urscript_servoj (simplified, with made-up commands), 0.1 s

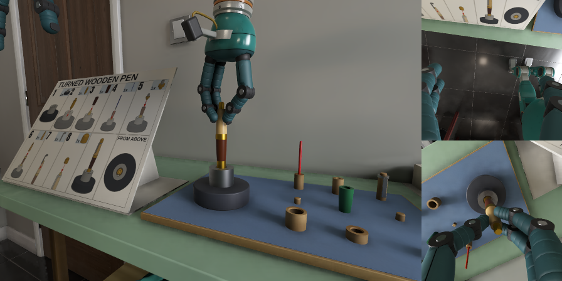R joints 146 23 -98 70 121 -74 9, 509 142 944, 8 11 -99, 45 88 14, 3, tips 0 -10 144, 12 11 145, -12 10 146. L joints 135 113 -71 116 -60 114 -50, 351 390 1058, 0 0 -100, 0 -100 0, 126, tips 0 75 145, 12 -74 147, -12 -74 147. Torso joints 358. Head 22 7. Camera 177 34 941, 92 37 -12, 37 -93 0
right: servoj([2.5558, 0.4040, -1.7041, 1.2236, 2.1055, -1.2885, 0.1629])
right: rq_move(248)
right: set_thumb([0.000, -0.010, 0.144])
right: set_index([0.012, 0.011, 0.145])
right: set_middle([-0.012, 0.010, 0.146])
left: servoj([2.3644, 1.9711, -1.2407, 2.0257, -1.0439, 1.9926, -0.8754])
left: rq_move(0)
left: set_thumb([0.000, 0.075, 0.145])
left: set_index([0.012, -0.074, 0.147])
left: set_middle([-0.012, -0.074, 0.147])
set_torso([0.358])
set_head([0.3783, 0.1191])

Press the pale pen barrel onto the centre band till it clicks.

right: servoj([2.5465, 0.3965, -1.7105, 1.2221, 2.1019, -1.2846, 0.1614])
right: rq_move(255)
right: set_thumb([0.000, 0.012, 0.132])
right: set_index([0.012, -0.007, 0.138])
right: set_middle([-0.012, -0.009, 0.137])
left: servoj([2.3640, 1.9687, -1.2409, 2.0222, -1.0451, 1.9933, -0.8766])
